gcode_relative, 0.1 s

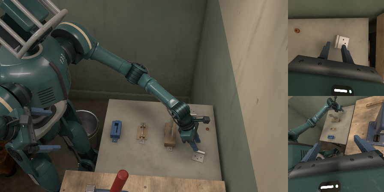R 283 -210 412, 38 69 -62, 72 -64 -28, 110. L 656 214 52, 44 6 -90, 13 -99 0, 36. Base. Camera 789 -606 1170, -30 63 -72, 89 45 2

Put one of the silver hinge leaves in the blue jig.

T2 G91 G1 X2.5 Y0.1 Z-8.9
